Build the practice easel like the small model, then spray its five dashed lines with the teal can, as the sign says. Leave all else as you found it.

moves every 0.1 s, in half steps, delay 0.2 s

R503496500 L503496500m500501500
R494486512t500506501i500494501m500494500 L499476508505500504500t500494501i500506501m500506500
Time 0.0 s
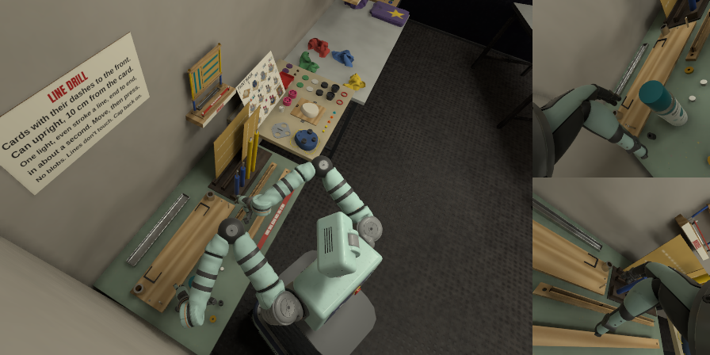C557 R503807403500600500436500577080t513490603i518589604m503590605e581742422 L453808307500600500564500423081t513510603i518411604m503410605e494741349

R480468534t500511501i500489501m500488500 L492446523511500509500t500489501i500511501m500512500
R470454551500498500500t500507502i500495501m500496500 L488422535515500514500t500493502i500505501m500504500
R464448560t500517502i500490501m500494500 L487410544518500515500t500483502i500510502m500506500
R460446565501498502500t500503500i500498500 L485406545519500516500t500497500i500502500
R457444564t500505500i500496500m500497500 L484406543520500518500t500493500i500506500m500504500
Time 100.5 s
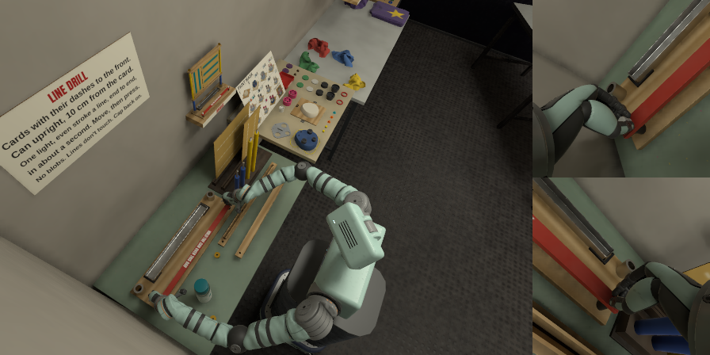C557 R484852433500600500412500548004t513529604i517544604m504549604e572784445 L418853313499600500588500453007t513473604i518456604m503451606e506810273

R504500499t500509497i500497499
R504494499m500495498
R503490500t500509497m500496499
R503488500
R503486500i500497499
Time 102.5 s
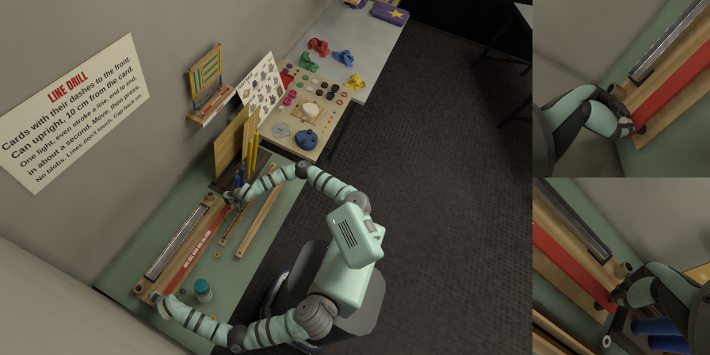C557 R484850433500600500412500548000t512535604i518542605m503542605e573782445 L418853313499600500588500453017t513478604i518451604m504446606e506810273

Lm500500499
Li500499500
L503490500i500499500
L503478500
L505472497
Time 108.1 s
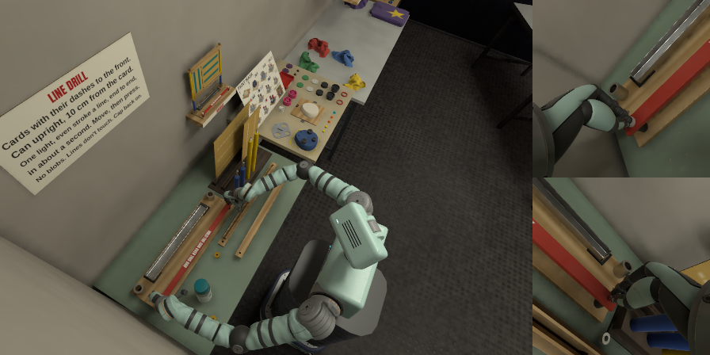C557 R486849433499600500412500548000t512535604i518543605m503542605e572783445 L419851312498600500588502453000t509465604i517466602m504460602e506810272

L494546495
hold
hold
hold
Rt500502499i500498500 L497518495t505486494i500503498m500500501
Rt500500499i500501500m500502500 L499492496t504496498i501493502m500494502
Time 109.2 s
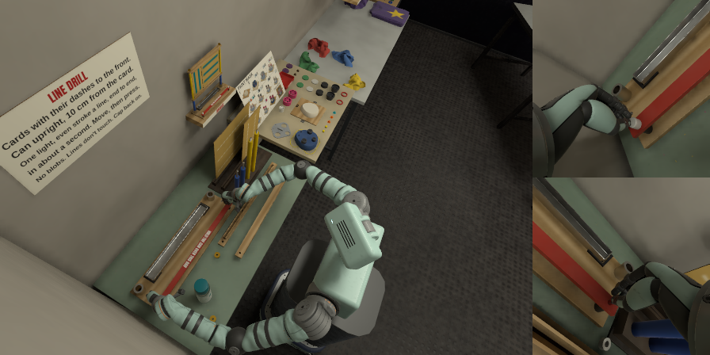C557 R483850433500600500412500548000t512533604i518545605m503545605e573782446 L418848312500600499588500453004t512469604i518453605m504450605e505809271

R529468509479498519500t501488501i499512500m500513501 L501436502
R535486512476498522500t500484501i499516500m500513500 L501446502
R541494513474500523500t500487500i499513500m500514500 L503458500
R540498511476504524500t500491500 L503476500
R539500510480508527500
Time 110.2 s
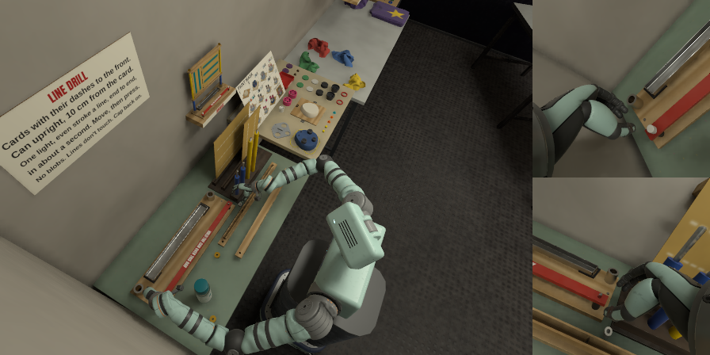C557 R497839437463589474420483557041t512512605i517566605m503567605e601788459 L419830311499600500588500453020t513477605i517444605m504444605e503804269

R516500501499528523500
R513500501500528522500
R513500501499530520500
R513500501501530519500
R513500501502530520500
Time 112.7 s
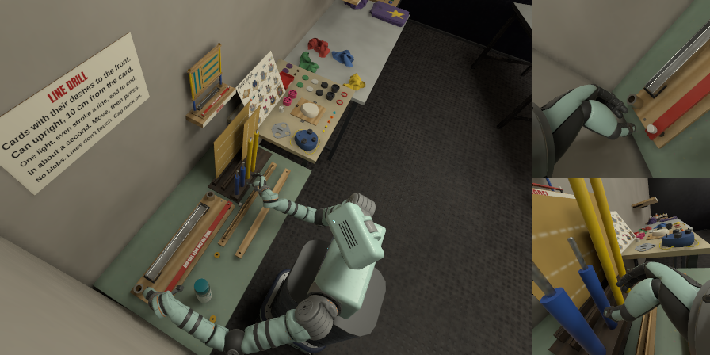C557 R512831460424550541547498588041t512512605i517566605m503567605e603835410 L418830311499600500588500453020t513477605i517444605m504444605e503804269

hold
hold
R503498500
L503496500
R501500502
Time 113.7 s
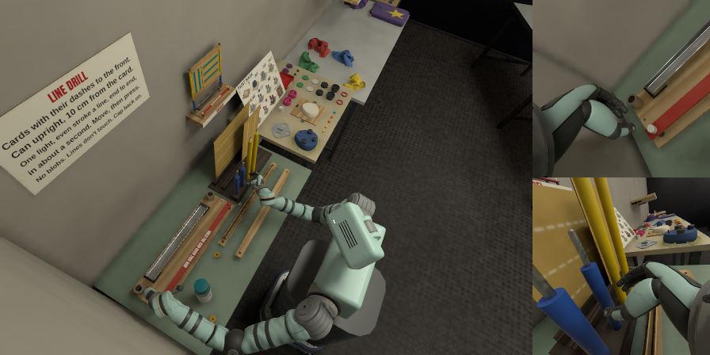C557 R509833462424551542548499588041t512512605i517566605m503567605e601834411 L418830311499600500588500453020t513477605i517444605m504444605e503804269

R483512517
R483514514
R482512513
R482508510
R492504506
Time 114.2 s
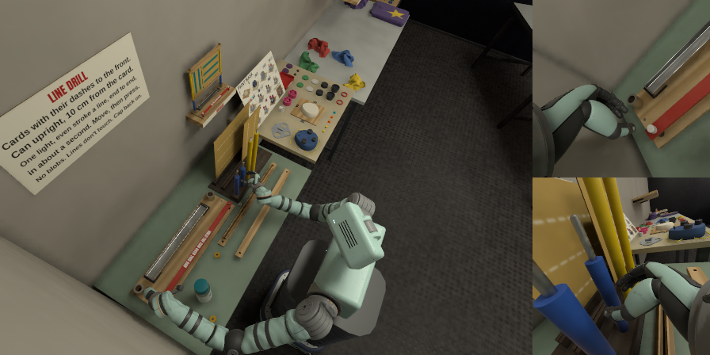C557 R504837466424550541547500588041t512512605i517566605m503567605e598832414 L418830311499600500588500453020t513477605i517444605m504444605e503804269

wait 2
Rt500504500i500497500m500497500
Rt500507500i500495500m500495500
Ri500495500
Rt500505500i500494500m500495500
Rt500505500i500494500m500495500
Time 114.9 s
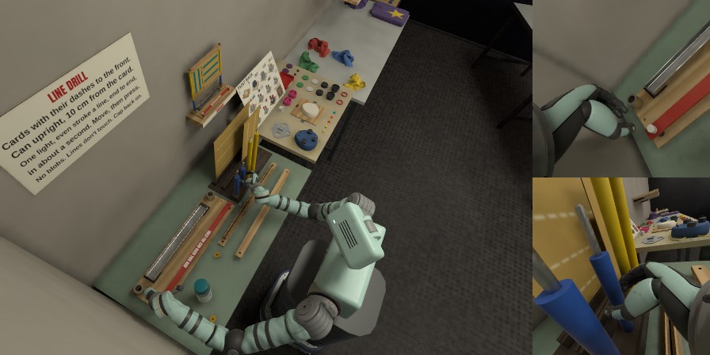C557 R502838467423550541547500588036t513515605i517564605m503564605e596831414 L419830311499600500588500453020t513477605i517444605m504444605e503804269

Rt500504500i500494500m500495500
Rt500505500i500494500m500495500
Rt500500499i500499500m500495500
Rm500495500
Rt500505499i500495499m500499500
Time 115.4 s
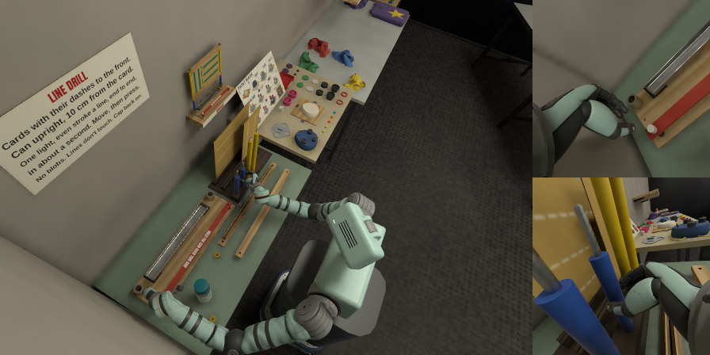C557 R502838467423550541547500588023t513521605i517557606m503557605e596831414 L419830311499600500588500453020t513477605i517444605m504444605e503804269

Rt501515497i500490498m501498499
Rt502523494i500485496m501496498
Rt502524492i500485494m500494497
Ri499483494m500492497
hold
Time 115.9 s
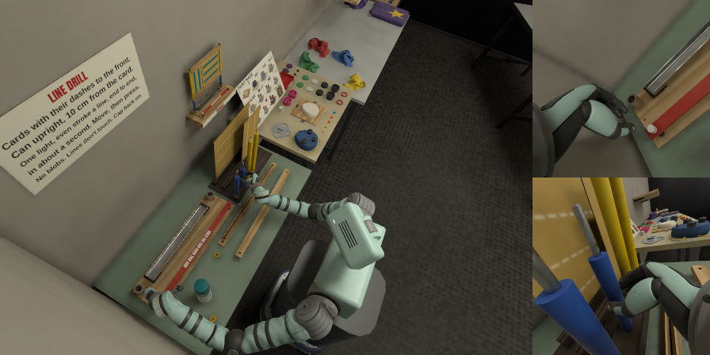C557 R502838467424550541547500588020t513522604i518555606m504556605e596831414 L418830311499600500588500453020t513477605i517444605m504444605e503804269

hold
Rt503522492
hold
R502496499
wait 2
R503496500
hold
R503492500 L505494504t500503500i500497500m500497500
R503472500 L515486521504498499500t500509500i500492500m500492500
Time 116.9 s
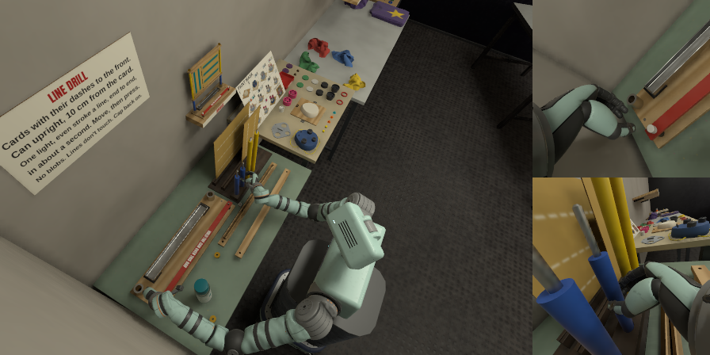C557 R502838467424550541547500588019t513523604i518555606m503555605e596831414 L418830311499600500588500453020t513477605i517444605m504444605e503804269

R503450500e489494508 L527476542509498496500t500510500i500490500m500490500
R503438500e484490509 L539470563515498494500
R506434501e483490504 L547466577518496495500
R516436506e491494504 L550466582519496492500t500502500
R532442514e503498508 L550472582519496492500
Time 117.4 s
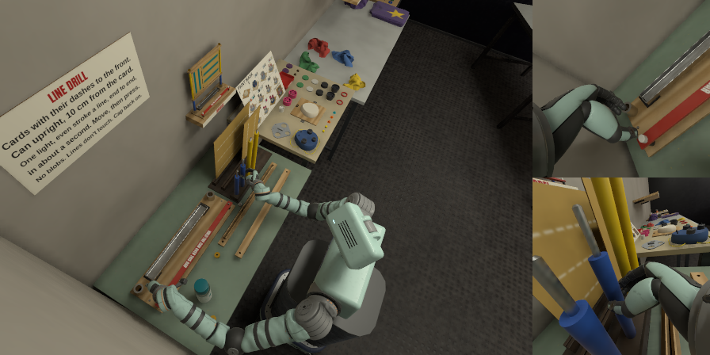C557 R502827467424550541547500588019t513523604i518555606m503555605e594830415 L425825322502600508589502454039t513486605i517435605m504435605e504806272

R556456527e525506514 L551476584520496493500
R578468538e547510518 L552478585521496492500
R587474541e557510521 L552480585520496491500
R587476541e557508521 L552482585519496492500
R586476542e555506520 L551488584520496493500
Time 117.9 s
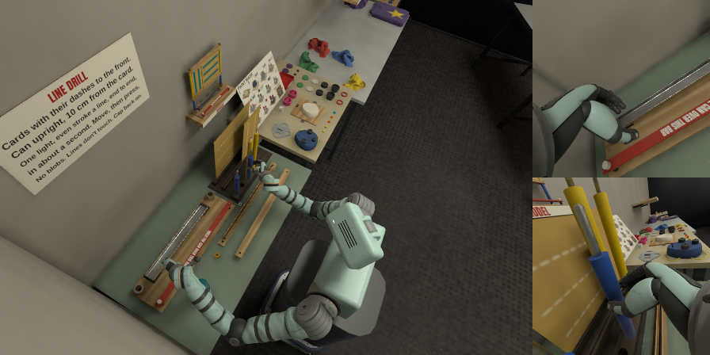C557 R514816473424550541547500588019t513523604i518555606m503555605e599831418 L437820344508597525591503458040t513487605i517434605m504434605e505810279

R582476540e553502519 L550492582521494492500
R576478535e550498519 L551494584521494492500
R565480530e543498516 L551496584520496493500
R539486517 L551496584521496492500
R512494504 L551498584521496492500
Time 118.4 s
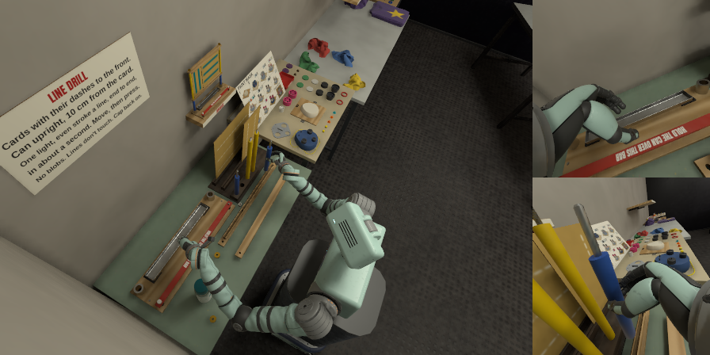C557 R536810484423550540547500588019t513523604i518555606m503555605e615832423 L451817368513589543593504464041t513487605i517434605m504434605e509815291

L548500583520496493500
L548502583520496493500e515502536
L551502584521496492500e503494522
L553504583521496492500e495488518
L552508581521496492500e490484517
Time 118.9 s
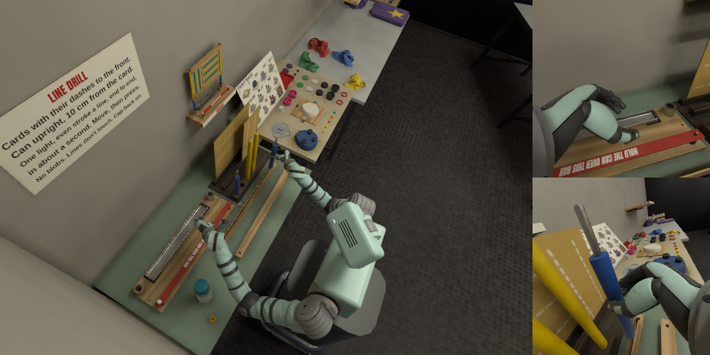C557 R541809486423550541547500588019t513523604i518555606m503555605e618832424 L465817393517579559595504468041t513487605i517434605m504434605e516818304

L549512580519496492500e489482522
L549518580519496492500e492480530
L549524580520494493500e497480534
L547528577520494493500e511486544
L546532576519496492500e533498555
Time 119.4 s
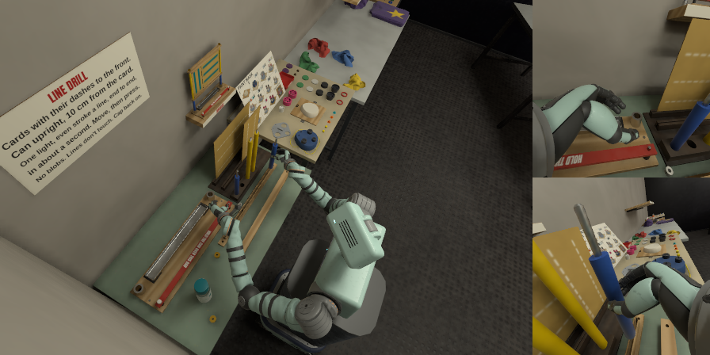C557 R541809486424550541547500588019t513523604i518555606m503555605e618832424 L479820417520565574596502473041t513487605i517434605m504434605e514814310

L540534572515496494500e542500561
L533532565512496496500e541492559
L524528552508498497500e527480552
L514522537e511474541
L504510517e504482524
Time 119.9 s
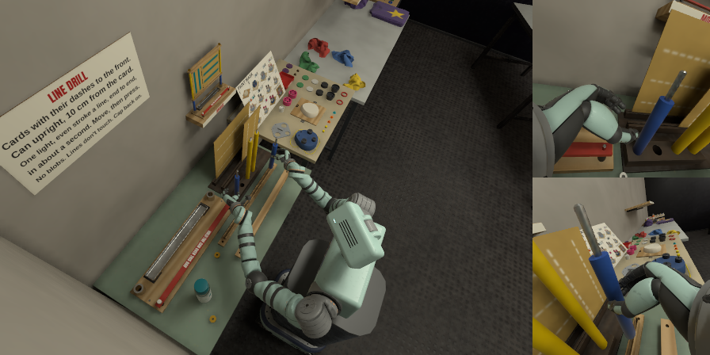C557 R541809487424550541547500588019t513523604i518555606m503555605e618832424 L490829439520551583597500477041t513487605i517434605m504434605e522812325

hold
hold
hold
hold
hold
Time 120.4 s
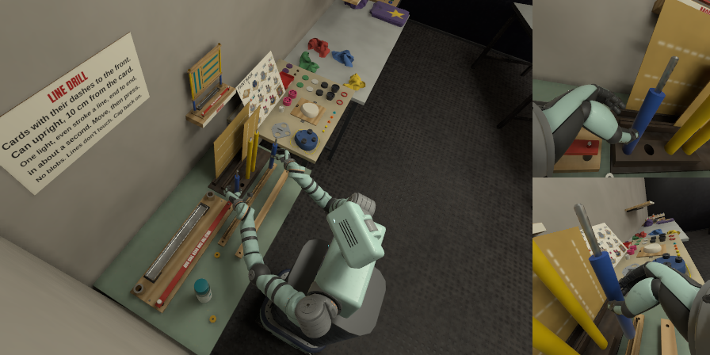C557 R541809486423550541547500588019t513523604i518555606m503555605e618832424 L492832444520550584597500477041t513487605i517434605m504434605e524809330

hold
L501496494
R501494494
hold
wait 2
L504504512e500484517
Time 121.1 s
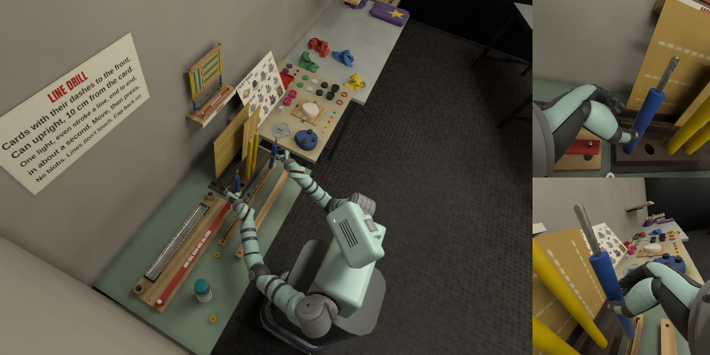C557 R541809486423550541547500588019t513523604i518555606m503555605e618832424 L492832444520550584597500477041t513487605i517434605m504434605e524809330

L506512525e504468534
L507514527501500502500e510464539
L507512524e514462541
L509510523e522460546
L507508520e528460547
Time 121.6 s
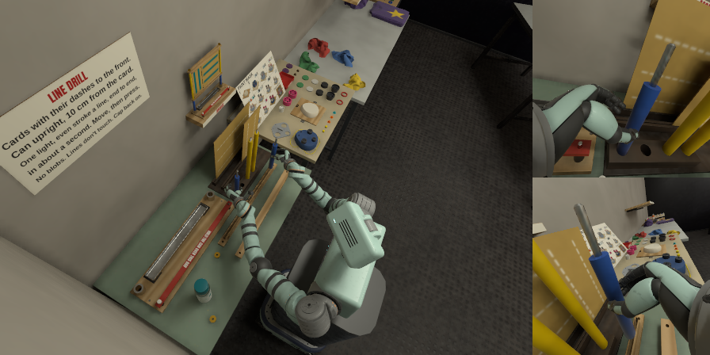C557 R541809486423550541547500588019t513523604i518555606m503555605e618832424 L493836450520550584597500477041t513487605i517434605m504434605e525804335

R500496497 L504504509500500500500e520474532
hold
hold
Lt500496500i500502500m500502500
Lt500494500i500505500m500505500
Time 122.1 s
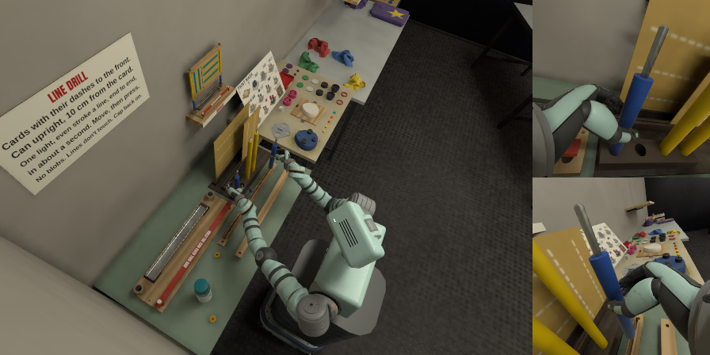C557 R541809486423550541547500588019t513523604i518555606m503555605e618832424 L494838454520550584597500477041t513487605i517434605m504434605e529797343

hold
Lt500495500i500504500m500504500
Lt500495499i500504500m500504500
Lt500496499i500504500m500504500
Lt500496500i500504500m500504500
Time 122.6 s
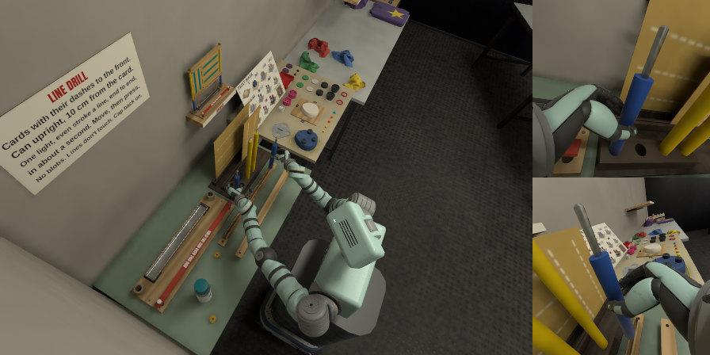C557 R541809486423550541547500588019t513523604i518555606m503555605e618832424 L494838454520550584597500477030t513481605i517439605m504439605e529797343

Li500504500m500504500
Lt500502500i500504500m500504500
Li500499500m500505500
Lt500494499i500502500m500501500
Lt501484496i500507498m500501499
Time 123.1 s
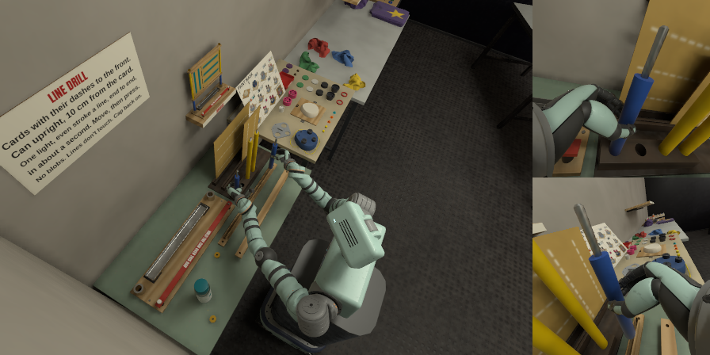C557 R541809486423550541547500588019t513523604i518555606m503555605e618832424 L494838454520550584597500477023t513480605i517444605m504444605e529797343

Lt502476493i500512496m500504498
Li500513496m500506497
Li499514495m500508497
hold
Rt504522493i499482493
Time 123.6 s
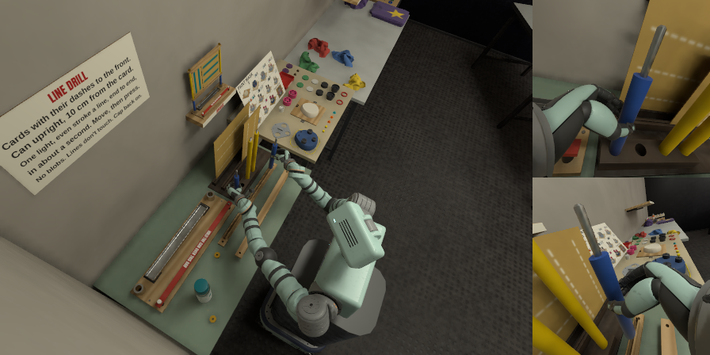C557 R541809486423550541547500588019t513523604i518555606m503555605e618832424 L494838454520550584597500477020t513476604i518444605m503444605e529797343

hold
hold
hold
hold
hold
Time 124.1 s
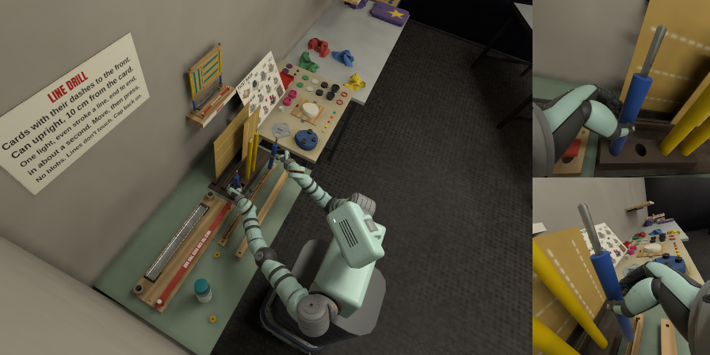C557 R541809486423550541547500588019t514522605i516554605m503554605e618832424 L494838454520550584597500477020t513477604i517444605m503444605e529797343

Rt501523492i501484494m500495498 L503494493
hold
hold
hold
R487500475499496498500 L502468496
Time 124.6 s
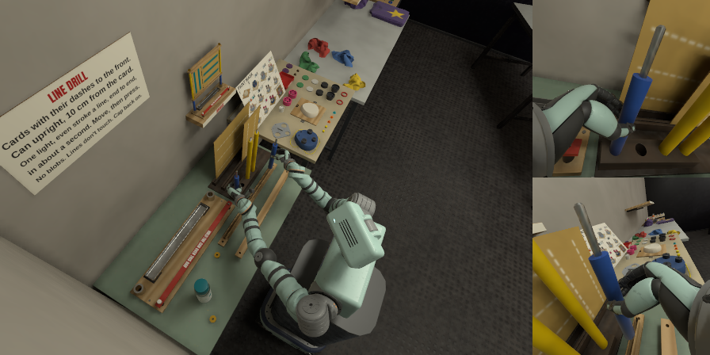C557 R541809486423550541547500588019t513522605i518554605m503554605e618832424 L494838453520550584597500477020t513477604i517444605m503444605e529798342

R471508452497490495500 L502440496e460486481
R457510435497486492500 L501430494e454476483
R443512425497482492500 L499430491
R432510428497480492500e465500488 L484438474500496500500
R425508435497478492500e460492499 L468452454497492500500
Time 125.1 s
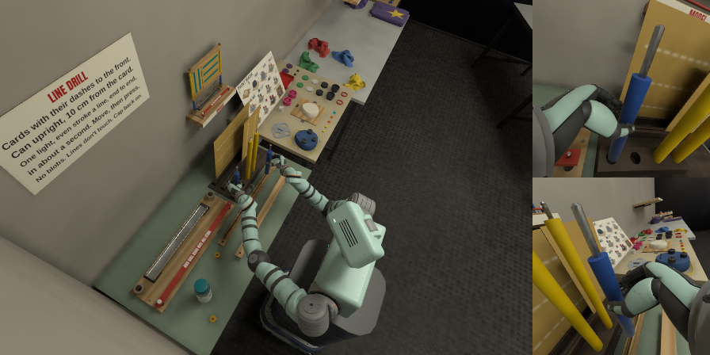C557 R533812476423554534540500592019t513522605i519554605m503554605e615834420 L494827453520550584597500477020t513477604i517444605m503444605e522796339

R419504444499476491500e453488503 L450472435497490500500
R414502450499476491500e447484508 L439488423497486500500
R408496459500476493500e443476516 L434494417496484498500
R407492468501476494500e441470520 L434494417496484498500
R406492473501476494500e439464521 L433494418494484499500
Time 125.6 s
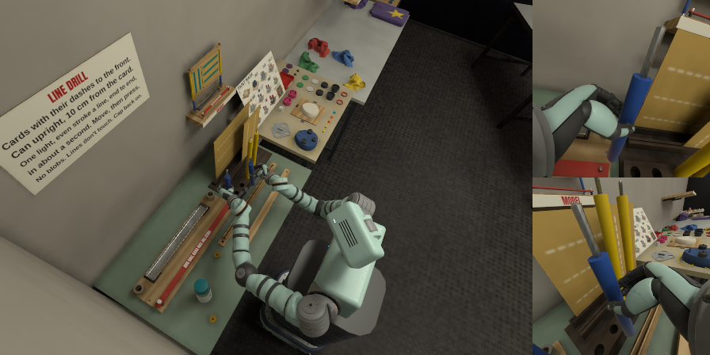C557 R511815460422561516520499598019t513522605i519554605m503554605e603832419 L481819438512552584599499487020t513477604i517444605m503444605e510797326

R403490477501476494500e437458522 L434494419494484499500
R405490479501478494500e436452520 L435494418496484498500
R405492479501480494500 L435492418496484501500
R403494480499480496500 L435492418496484501500
R403494480498480494500 L435494418494484499500
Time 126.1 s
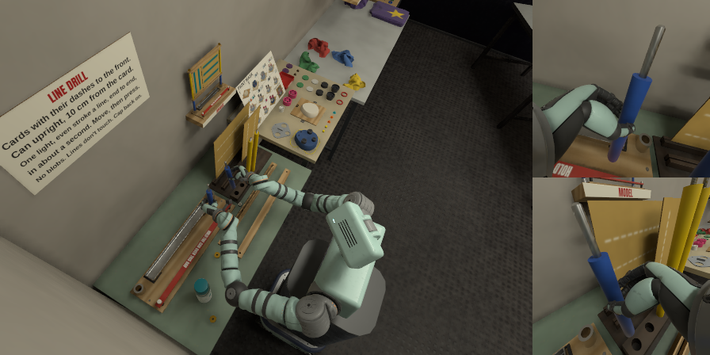C557 R484814452425566500499498600019t513522605i519554605m503554605e586822424 L462818416500556583600497502020t513477604i517444605m503444605e502799309

R404496482498482494500 L435494421494482499500e485488454
R408500484498486494500 L435492421494482499500e485484457
R432514487499490496500 L437492420494484499500e487486458
R460526491499492498500 L437494420494484499500e490488461
R484526499 L438492422496484501500e490486465
